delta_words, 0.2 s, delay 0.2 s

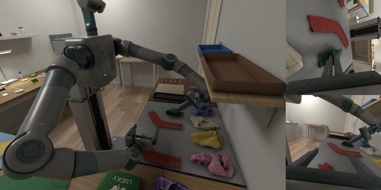R -9 545 623, 27 21 94, 96 0 -27, 127. L 225 574 839, -69 69 22, -65 -73 21, 7. Camera 1377, -2 46 89, 100 5 0

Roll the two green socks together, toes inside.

R right 0 L right 3 down 1 near 1 tipright 1 open 1
